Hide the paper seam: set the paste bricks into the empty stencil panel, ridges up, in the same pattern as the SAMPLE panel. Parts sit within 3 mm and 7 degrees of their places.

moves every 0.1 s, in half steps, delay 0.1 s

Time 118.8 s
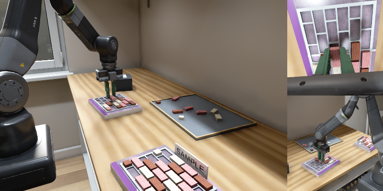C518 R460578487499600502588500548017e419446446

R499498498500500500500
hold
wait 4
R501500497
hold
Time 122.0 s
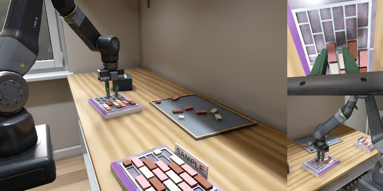C518 R463577487499600501590500544028e420447447

R576490513498534501500
R585494515498536501500
R590496515500536500500
R590498515500536500500
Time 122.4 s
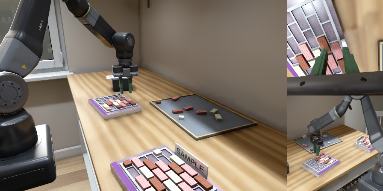C518 R480575491499600501598501520028e428450448

R589498518500536500500
R589498518499536498500
R590498515499536498500
R590496515500536500500
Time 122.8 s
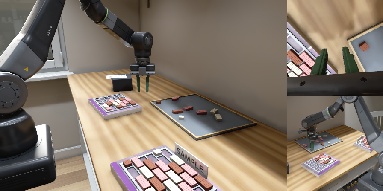C518 R500574495499600500600501492028e439457452

R590498515500536500500
R588500516499536498500
R588504516501536497500
R586512517501536497500
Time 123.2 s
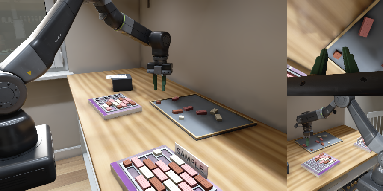C518 R519574498499600500594501465028e450467456

R580520513500534500500
R569524513500532500500
R552522508499524498500
R528518503501514497500
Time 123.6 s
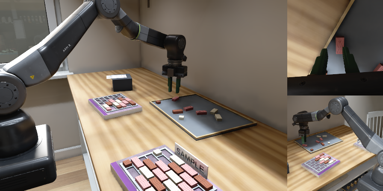C518 R536579502499600500582501443028e462481460

R512510501502506499500
hold
hold
hold
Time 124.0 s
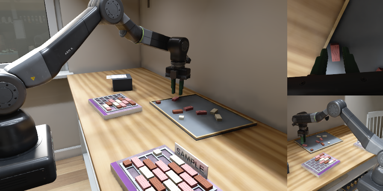C518 R539581502499600500580501439028e465485461

hold
R499506498
R499514498
R497518499
R497516499
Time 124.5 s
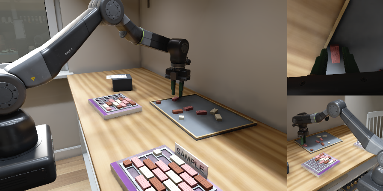C518 R539584502499600500580501440028e465486461

R499512498
R499508498
hold
hold
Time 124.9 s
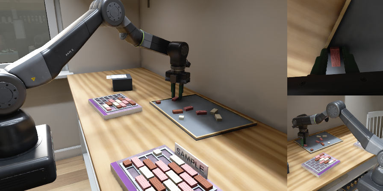C518 R539586502499600500580501440028e465487461

R499498498500502500472
hold
hold
hold
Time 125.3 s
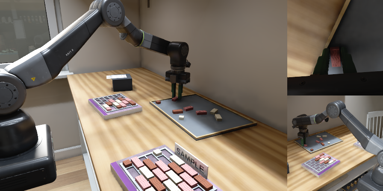C518 R539586502499600500579501439017e465488462

hold
hold
R499482498
R497466497500498500500
R485450496499492498500
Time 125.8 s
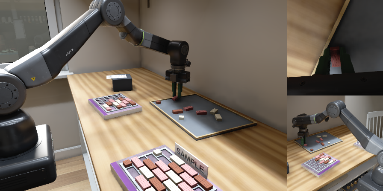C518 R539584502499600500579501439017e465487461

R468446492500486500500
R443456486500478500500
R423476479500470500500
R407488478500466500500
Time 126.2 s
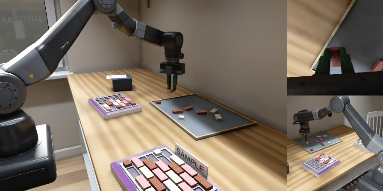C518 R530575500500600500587500450017e459477458

R399494475500464500500
R396498474500464500500
R396498474498464501500
R396498474499462503500
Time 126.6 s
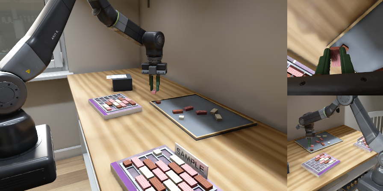C518 R508574495501600500597499475017e446463454

R396496474501462502500
R396496474500464500500
R396498474500464500500
R397500475500464500500
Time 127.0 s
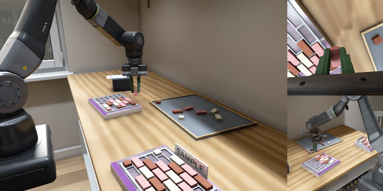C518 R485574490501600500600499503017e433453449

R397500475500464500500
R397504475499464503500
R401510474499464503500
R413514477500466500500
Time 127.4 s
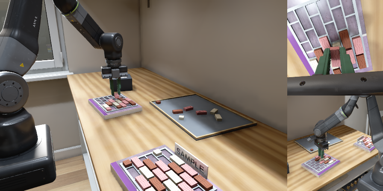C518 R463575484500600500595500531017e421446444

R428514481500470500500
R453510488501480502500
R477506493501490502500
R491504495
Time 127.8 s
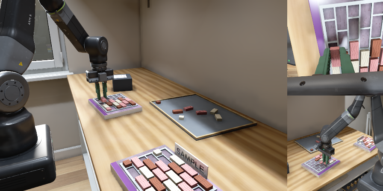C518 R450577481500600500588500548017e414443442

hold
hold
hold
R500506500
R500514500
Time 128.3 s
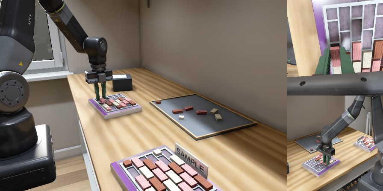C518 R449578481500600500587500549017e413443442

R500514500
R501510497
R501508497
R499508498
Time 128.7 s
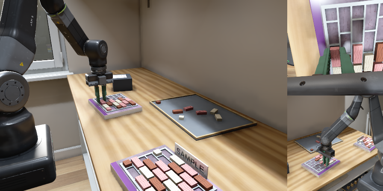C518 R450581481500600500587500549017e414445445

R499506498
R499504498
hold
hold
R500500500500500500511
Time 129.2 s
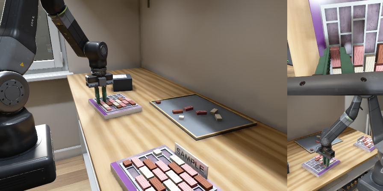C518 R450582481500600500587500549017e415445446

hold
hold
hold
hold
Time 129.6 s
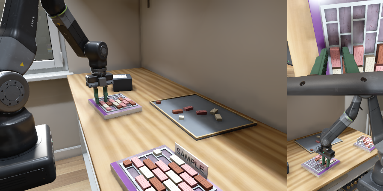C518 R450583481500600500587500549028e415445446

hold
R499494498
R499484498
R508474494
R524468489500504500500
R546470486500508500500
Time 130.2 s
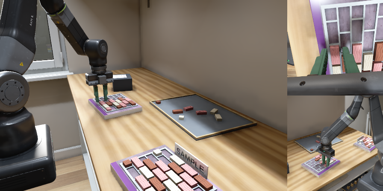C518 R450579481500600500587500549028e414444444

R567480479500512500500
R585490474500514500500
R594496471500514500500
R599498472500514500500
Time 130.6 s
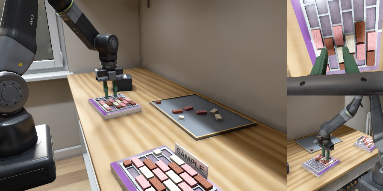C518 R464575477500600500591500541028e420444440

R601498471499514498500
R600498469499514498500
R600498469499514498500
R601498471499514498500
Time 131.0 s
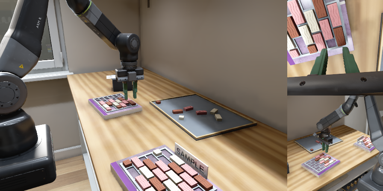C518 R486575471499600500595501531028e432448439

R598498470499514498500
R598498470500514500500
R598498470502514499500
R599498472501514497500
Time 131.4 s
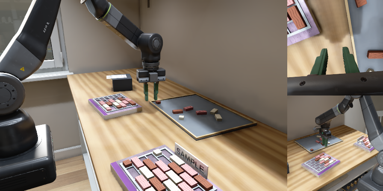C518 R508575464499600500598501521028e445454438

R599498472499514498500
R598498470499514498500
R598498470499514498500
R599498472500514500500
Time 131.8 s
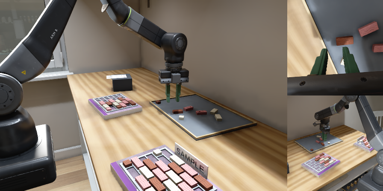C518 R530574458500600500599500511028e458462437

R599502472500514500500
R598508470499514498500
R596514471501514497500
R587520475502514499500
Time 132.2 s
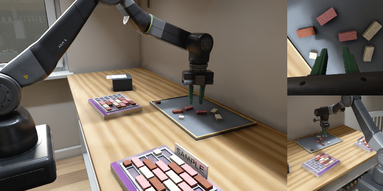C518 R552575452499600500600501500028e471474435

R575524478500514500500
R556522484499510498500
R531518491
R511510495499502498500
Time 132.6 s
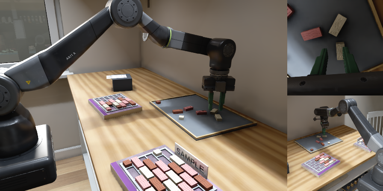C518 R569580447499600500600501490028e483489433

R504502498
hold
hold
hold
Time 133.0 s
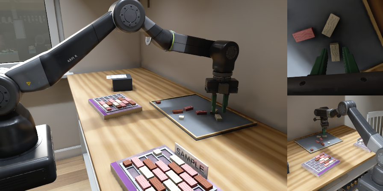C518 R571582446500600500599500489028e484492433

hold
hold
R496498502
hold
R496498502
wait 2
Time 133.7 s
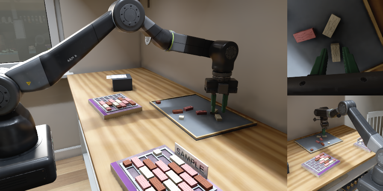C518 R570582447500600500599500489028e484491433

R498506501
R499514498
R499518498
R497514499
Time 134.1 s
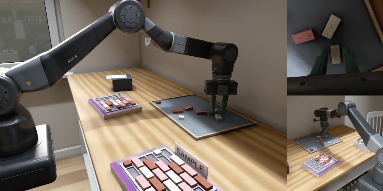C518 R570584447500600500599500489028e484492434

R498510501
R498508501
hold
hold
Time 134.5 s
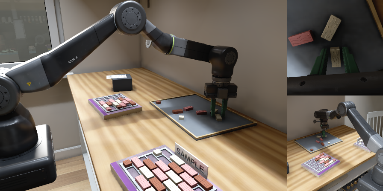C518 R570587447500600500599500489028e485494434

R498498501502500499472
hold
R499498498
hold
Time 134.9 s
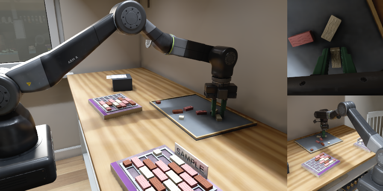C518 R570587447500600500599500489017e485493434

hold
hold
R498482501
R496466502
R485450506500498500500
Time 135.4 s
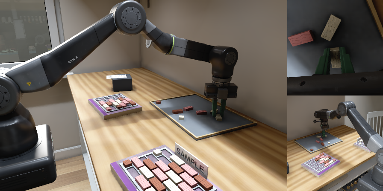C518 R570586447500600500599500489017e485493433

R471446513500494500500
R450458526500490500500
R431476537498488501500
R417488545498486501500
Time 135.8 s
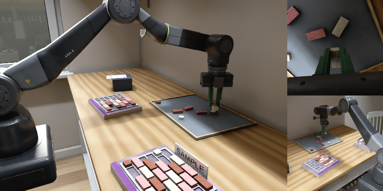C518 R565576450500600501600500494017e479484434

R409494547500484500500
R407498547500484500500
R408498549501484502500
R408498549501484502500
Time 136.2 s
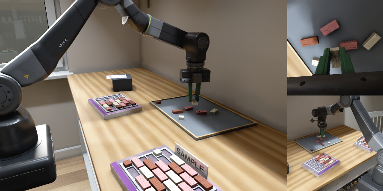C518 R546574460501600500600499505017e467471439

R407498547500484500500
R405496548500484500500
R408496549500484500500
R408498549501484502500
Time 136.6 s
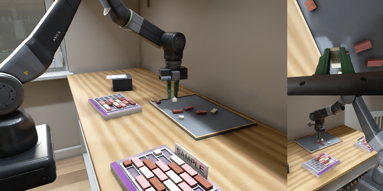C518 R526574471500600500599500517017e455462443

R407498547501484502500
R407498547500486500500
R408498549500486500500
R408500549501484502500
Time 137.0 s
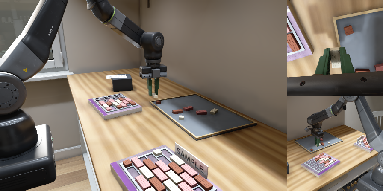C518 R506574482500600500596500529017e443457447

R409500547501484502500
R409504547500484500500
R413508545500484500500
R421514539501486502500
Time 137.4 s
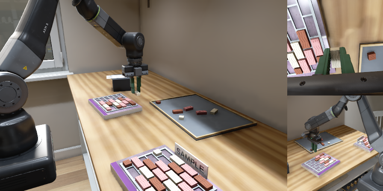C518 R486575493500600500592500540017e432453451

R436514533501488502500
R459512520502492499500
R480508509502494499500
R492502501
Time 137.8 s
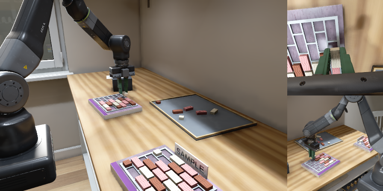C518 R472578500500600500588500548017e426453455

hold
hold
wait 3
R500498496
hold
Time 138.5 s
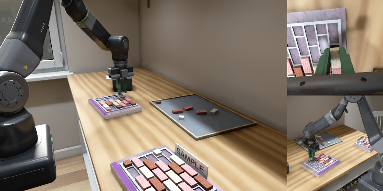C518 R472578501500600500587500549017e426453455

hold
hold
R499506498
R499514498
R498514496
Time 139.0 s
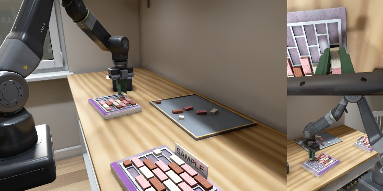C518 R472579500500600500587500549017e426453455

R498510496
R501508497
R501506497
R499504498
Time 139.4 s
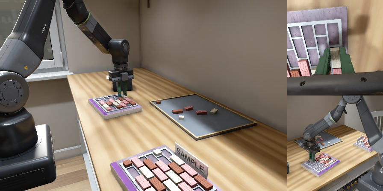C518 R472582500500600500587500549017e427455457

R499504498
hold
hold
R499500498500500500511
hold
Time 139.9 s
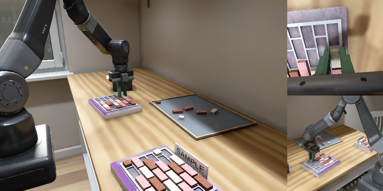C518 R472583500500600500587500549017e427455457

hold
hold
R499492498
R499482498
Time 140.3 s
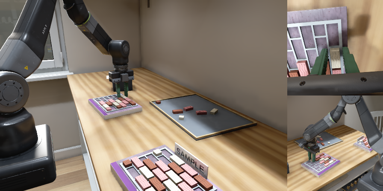C518 R472583500500600500587500549028e427455457

R508474494500504500500
R523466488500512500500
R546468480500518500500
R569478472500526500500
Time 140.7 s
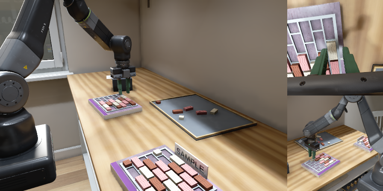C518 R475577499500600500590500544028e427453455

R587490464500532500500
R596494460500532500500
R600496458500532500500
R601498457500532500500
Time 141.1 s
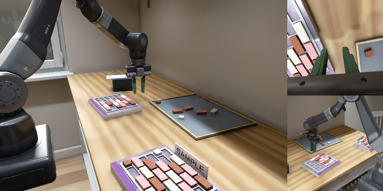C518 R495575491500600500597500522028e436455451

R601498457500534500500
R601496457499534498500
R602496459499532498500
R600498460499532498500
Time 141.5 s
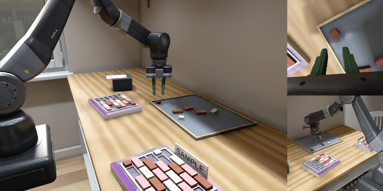C518 R517575482499600500600501497028e449461448

R600498458500534500500
R600498458502534499500
R602498459501532497500
R602500459499532498500
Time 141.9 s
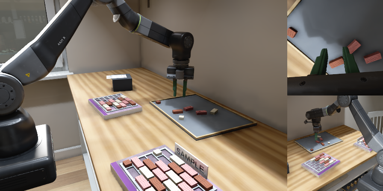C518 R540575474499600500596501472028e462470445

R600506460500532500500
R598514459500532500500
R590520462499532498500
R578524468499530498500
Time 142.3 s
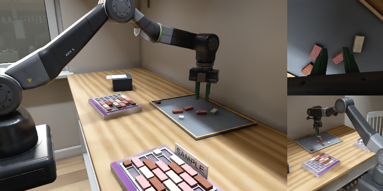C518 R562577465499600500586501449028e476485442

R556522478499522498500
R531518486500514500500
R513508494
hold
